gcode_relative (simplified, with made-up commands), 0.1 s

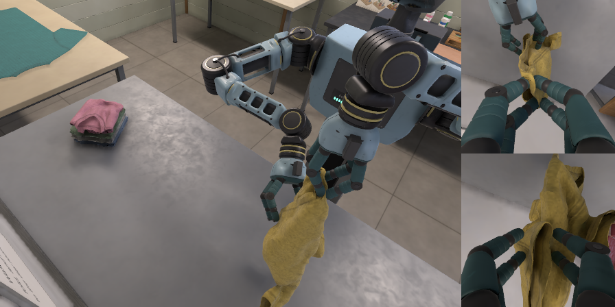R 522 32 222, 72 46 -52, -60 78 -15, 37, tips 19 -26 131, 19 27 131, -19 26 131, -19 -26 131. L 532 74 401, 16 5 -99, -38 92 -1, 0, tips 19 -2 128, 19 -10 133, -19 -4 131, -19 8 130. Base. Camera 883 108 787, -56 -38 -74, -64 77 9

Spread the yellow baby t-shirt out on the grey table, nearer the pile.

T1 G91 G1 X0.0 Y0.0 Z0.0 A0.0 B0.0 C0.0 S29.2
T1 M100 (thumb) 0.0 2.7 0.0
T1 M100 (index) 0.0 -2.4 0.0
T1 M100 (middle) 0.0 -1.8 0.0
T1 M100 (ring) 0.0 2.9 0.0
